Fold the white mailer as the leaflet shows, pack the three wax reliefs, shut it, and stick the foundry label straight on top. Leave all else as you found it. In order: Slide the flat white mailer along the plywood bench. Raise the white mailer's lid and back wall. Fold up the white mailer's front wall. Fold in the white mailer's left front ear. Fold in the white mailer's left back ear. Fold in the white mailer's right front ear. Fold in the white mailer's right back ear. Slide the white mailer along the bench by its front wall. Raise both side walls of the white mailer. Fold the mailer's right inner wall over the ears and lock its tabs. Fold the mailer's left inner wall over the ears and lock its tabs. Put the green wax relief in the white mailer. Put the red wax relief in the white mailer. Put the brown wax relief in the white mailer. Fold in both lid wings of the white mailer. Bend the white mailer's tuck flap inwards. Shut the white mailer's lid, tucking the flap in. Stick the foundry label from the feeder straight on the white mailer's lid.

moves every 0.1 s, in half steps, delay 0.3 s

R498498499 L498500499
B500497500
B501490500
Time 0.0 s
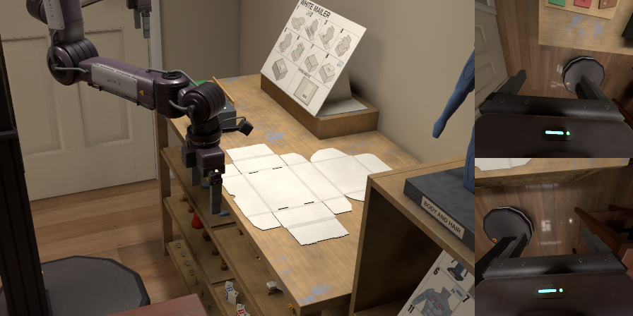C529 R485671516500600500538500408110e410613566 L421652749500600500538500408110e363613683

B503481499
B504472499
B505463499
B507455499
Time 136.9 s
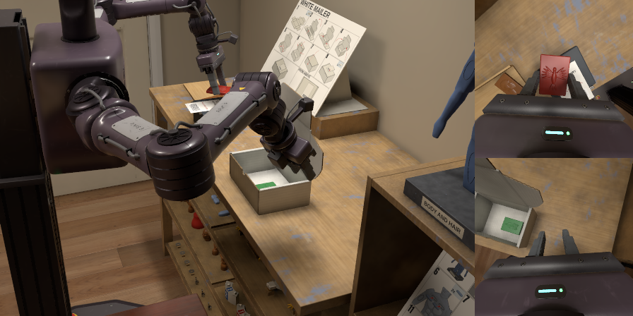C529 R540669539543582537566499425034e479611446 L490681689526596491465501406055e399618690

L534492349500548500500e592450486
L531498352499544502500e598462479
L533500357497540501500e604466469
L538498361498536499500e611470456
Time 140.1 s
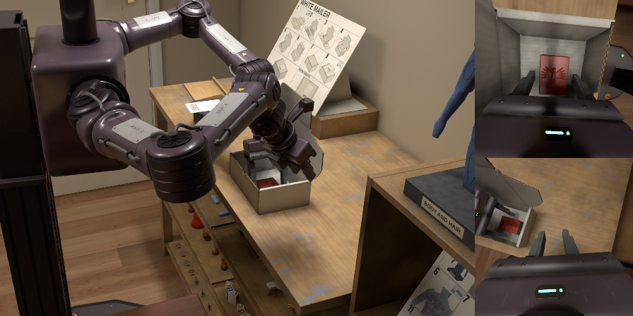C529 R540669539543582537566499425034e479612446 L524704583510596474406500466074e471612654

L480406540500498500500
L466404566500496500500
L457422591500492500500e432464567
L453448609500486500500e416478576
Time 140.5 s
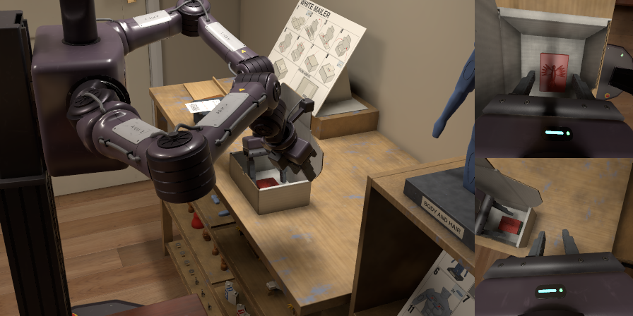C529 R540669539543582537566499425034e479612446 L523700584510596474406500466074e469610656

L451470623500478500500e406494575
L450486629499472502500
L451492633499468502500
L455498635501460503500
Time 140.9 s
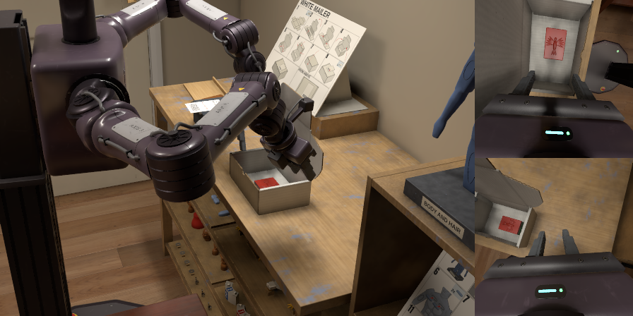C529 R540669539543582537566499425034e479611446 L515683602512596474409501459074e454602671

L460498637502450501500
L465500636502442501500e403526528
L467500635500438500500e414526516
L471500636500436500500e425526510
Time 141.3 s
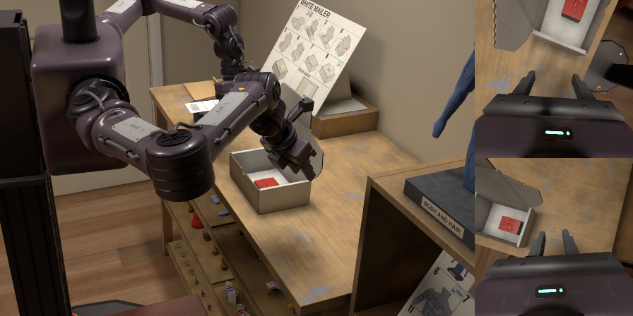C529 R540669539543582537566499425034e479611446 L505681631518596478422500438074e430606686

L471500638502434501500
L469500637502434501500
L467502637502434501500
L467504637502434501500
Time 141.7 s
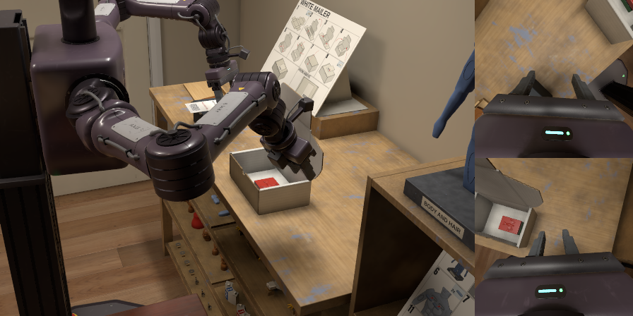C529 R540669539543582537566499425034e479611446 L497681661526596487457500410074e409613690

L469506637502436501500
L467514635502442501500
L467526630502448501500
L467534630502452501500
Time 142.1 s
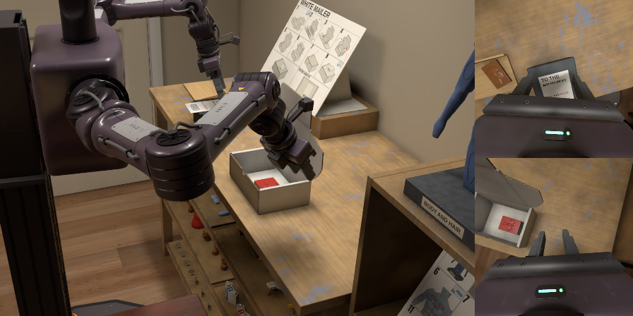C529 R540669539543582537566499425034e479611446 L490682691528596502506500400074e398618690

L470538621502458501500
L481524572502476501500
L494506523
L502496501503500499500
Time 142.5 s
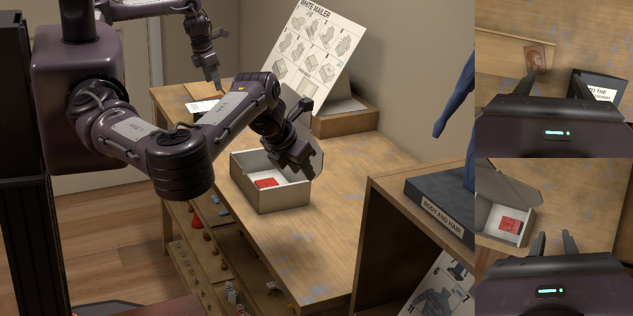C529 R540669539543582537566499425034e479611446 L483687721525596512546500411074e396620690

hold
L501502498500500500496
L506524500500500500500
L513546500
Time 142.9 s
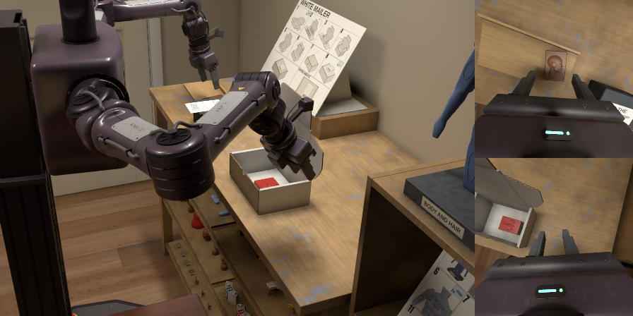C529 R540669539543582537566499425034e479611446 L480690730523596515555500416074e397620690

L515552501
L512544502e522496499
L508536503e520494498
L506530502501502498497e517496500
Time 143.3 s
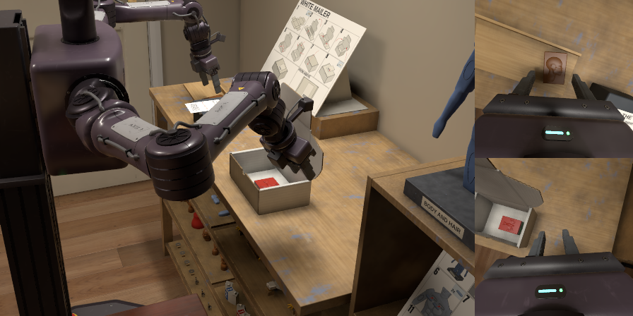C529 R540669539543582537566499425034e479611446 L482696731523596515555500416073e399620690

L504516499
L500502500500500500497
hold
L499498497501500498497
